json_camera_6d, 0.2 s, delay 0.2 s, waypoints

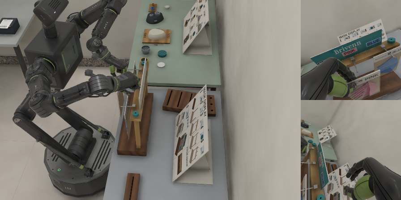R -79 -45 1520, 27 49 83, 66 -72 21, 20, tips 15 29 125, 24 64 126, 7 64 125, -10 40 66, -22 39 60. L -156 -95 1817, 7 89 45, -100 3 8, 0, tips 15 -39 124, 23 -52 126, 6 -53 125, -10 -42 56, -22 -42 51. Base. Camera 1508, -4 -71 -71
{"right": {"position": [-0.079, -0.045, 1.520], "rotation": [-0.703, -0.488, 0.517, 0.657, -0.724, 0.210], "gripper": 0.020, "thumb": [0.015, 0.029, 0.125], "index": [0.024, 0.064, 0.126], "middle": [0.007, 0.064, 0.125], "ring": [-0.010, 0.040, 0.066], "little": [-0.022, 0.039, 0.060]}, "left": {"position": [-0.156, -0.095, 1.817], "rotation": [-0.059, 0.452, -0.890, -0.996, 0.032, 0.082], "gripper": 0.000, "thumb": [0.015, -0.039, 0.124], "index": [0.023, -0.052, 0.126], "middle": [0.006, -0.053, 0.125], "ring": [-0.010, -0.042, 0.056], "little": [-0.022, -0.042, 0.051]}, "base": [0.000, 0.000, 0.000]}

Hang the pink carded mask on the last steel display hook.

{"right": {"position": [-0.079, -0.045, 1.520], "rotation": [-0.701, -0.489, 0.519, 0.659, -0.722, 0.211], "gripper": 0.020, "thumb": [0.015, 0.029, 0.125], "index": [0.024, 0.064, 0.126], "middle": [0.007, 0.064, 0.125], "ring": [-0.010, 0.040, 0.066], "little": [-0.021, 0.039, 0.059]}, "left": {"position": [-0.141, -0.093, 1.818], "rotation": [-0.058, 0.451, -0.890, -0.996, 0.033, 0.082], "gripper": 0.000, "thumb": [0.016, -0.051, 0.120], "index": [0.023, -0.047, 0.123], "middle": [0.005, -0.047, 0.123], "ring": [-0.010, -0.042, 0.056], "little": [-0.022, -0.042, 0.051]}, "base": [0.000, 0.000, 0.000]}
